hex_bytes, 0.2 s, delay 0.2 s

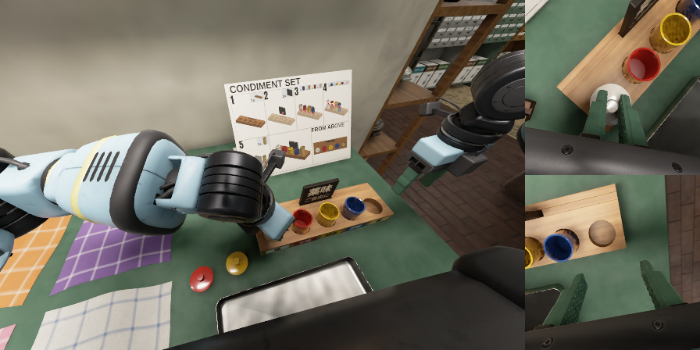R 333 301 243, 1 100 1, 96 -1 28, 66. L 27 352 190, 30 90 31, 72 -1 -69, 14. Base. Head -12 48. Camera 462, 0 74 67, 100 0 0

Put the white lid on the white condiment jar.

8008008008008008006657F07FF821800800800E4D800800800800800
